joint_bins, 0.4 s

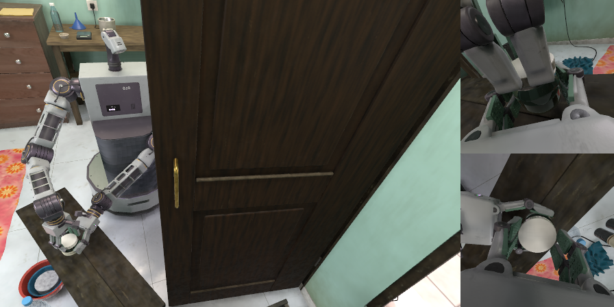R joints 46 27 -32 71 -138 102 149, 676 -303 503, 0 1 -100, 76 -65 0, 66. L joints 46 -14 -78 40 -59 -19 -71, 678 -304 447, 76 -61 -23, -63 -78 0, 72. Torso joints 5. Camera 1437 15 1562, -68 36 -64, 37 92 12

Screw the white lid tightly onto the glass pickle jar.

128 128 128 128 128 128 128 118 128 128 128 128 130 128 126 214 128
